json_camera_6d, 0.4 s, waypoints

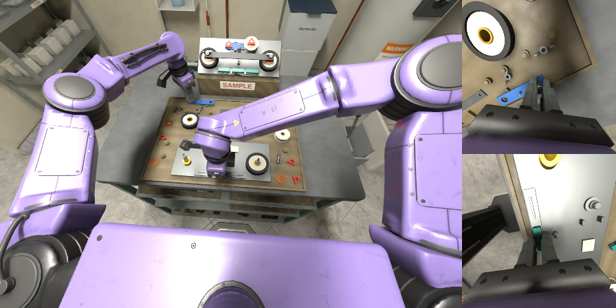R -35 59 539, 0 49 87, 7 -87 48, 15. L -178 -243 721, 9 50 86, -66 -62 43, 13. Base. Head 4 61. Camera 545, 0 -48 -87
{"right": {"position": [-0.035, 0.059, 0.539], "rotation": [-0.997, -0.062, 0.040, 0.073, -0.872, 0.484], "gripper": 0.015}, "left": {"position": [-0.178, -0.243, 0.721], "rotation": [-0.746, 0.609, -0.270, -0.660, -0.620, 0.425], "gripper": 0.013}, "base": [0.000, 0.000, 0.000], "head": [0.071, 1.066]}

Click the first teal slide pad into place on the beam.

{"right": {"position": [-0.035, 0.057, 0.535], "rotation": [-0.997, -0.061, 0.038, 0.072, -0.871, 0.486], "gripper": 0.000}, "left": {"position": [-0.178, -0.244, 0.722], "rotation": [-0.745, 0.609, -0.271, -0.660, -0.620, 0.424], "gripper": 0.000}, "base": [0.000, 0.000, 0.000], "head": [0.071, 1.065]}
